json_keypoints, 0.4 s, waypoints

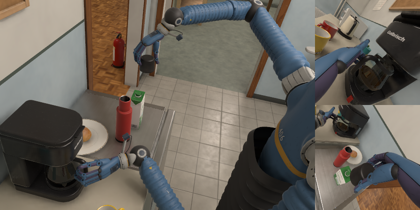R 682 -340 326, 0 0 -100, 85 53 0, 76, tips 15 0 145, 23 91 143, 6 91 143, -11 85 138. L 811 176 124, 100 0 -7, 0 -100 0, 0, tips 73 -111 90, 22 -79 120, 4 -83 128, -13 -77 122. Camera 464 827 958, 10 -80 -60, -97 -21 12
{"right": {"points": [682.0, -340.0, 446.4, 641.2, -365.9, 326.5, 722.4, -314.6, 326.3], "thumb": [14.7, 0.0, 145.1], "index": [23.0, 90.6, 142.5], "middle": [5.6, 91.4, 143.2], "ring": [-10.8, 85.1, 137.9]}, "left": {"points": [690.9, 175.8, 132.0, 810.6, 165.9, 123.7, 810.6, 185.9, 123.7], "thumb": [72.6, -110.8, 90.5], "index": [22.4, -79.4, 120.0], "middle": [4.5, -83.3, 127.9], "ring": [-12.6, -77.2, 121.6]}}

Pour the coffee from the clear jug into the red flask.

{"right": {"points": [682.4, -339.9, 447.4, 647.9, -361.7, 327.3, 716.6, -317.6, 327.4], "thumb": [16.4, 34.6, 146.9], "index": [21.2, 60.4, 137.2], "middle": [5.8, 74.2, 140.6], "ring": [-10.3, 81.3, 137.7]}, "left": {"points": [696.1, 170.8, 132.2, 815.8, 160.9, 123.7, 815.8, 180.9, 123.7], "thumb": [72.2, -111.3, 89.1], "index": [21.3, -62.8, 110.0], "middle": [4.4, -65.6, 117.0], "ring": [-11.5, -60.5, 110.8]}}
